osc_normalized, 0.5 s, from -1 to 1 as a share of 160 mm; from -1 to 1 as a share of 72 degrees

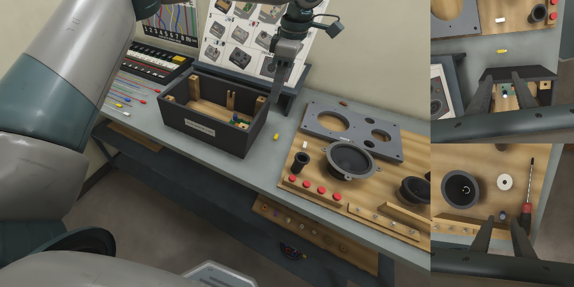R 466 -490 879, 0 0 -100, -17 -99 0, 36. L 650 20 980, 0 0 -100, -100 9 0, 42. Base. Camera 127 24 1329, 60 22 -77, 34 -94 0

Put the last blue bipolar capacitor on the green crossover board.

[0.003, 0.000, -0.040, 0.001, 0.001, 0.070, 0.44, 0.000, 0.000, 0.000, 0.000, 0.000, 0.000, 0.35, 0.000, 0.000, 0.000]
